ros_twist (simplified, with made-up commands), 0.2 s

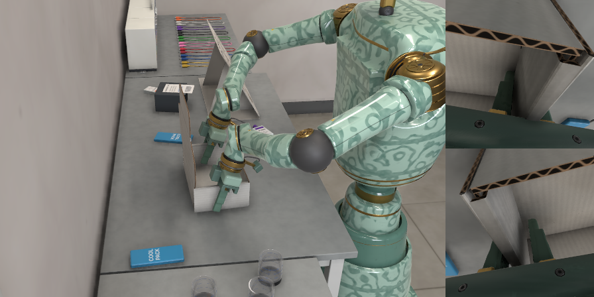R 540 -100 34, 36 3 -93, -8 100 1, 24. L 523 129 19, 33 10 -94, -8 99 8, 16. Base. Camera 634 1217 856, -10 -85 -51, -99 11 1

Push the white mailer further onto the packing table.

right_twist: {linear: {x: -0.037, y: 0.001, z: 0.086}, angular: {x: 0.00, y: 0.00, z: 0.00}}
right_gripper: {position: 0.024}
left_twist: {linear: {x: -0.002, y: 0.002, z: 0.051}, angular: {x: -0.26, y: -0.01, z: -0.02}}
left_gripper: {position: 0.024}
cmd_vel: {linear: {x: 0.000, y: -0.001}, angular: {z: 0.00}}
